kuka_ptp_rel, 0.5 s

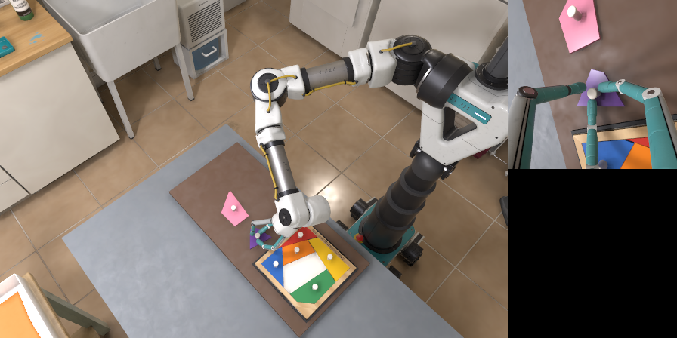R joints 81 40 -105 100 -129 87 122, 548 -250 40, 31 -42 -85, -50 69 -52, 20, tips 0 -17 199, 14 8 199, -15 8 200. Torso joints 432. Base. Camera 881 90 1233, -36 -38 -85, -73 69 0

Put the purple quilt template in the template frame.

PTP_REL {A1 -0.02, A2 0.05, A3 0.01, A4 0.05, A5 -0.03, A6 -0.01, A7 0.00}
GRIP(0.0)
SET_thumb({thumb_x 0.0, thumb_y 8.4, thumb_z -1.6})
SET_index({index_x -10.0, index_y -5.5, index_z -3.0})
SET_middle({middle_x 10.6, middle_y -5.4, middle_z -2.9})
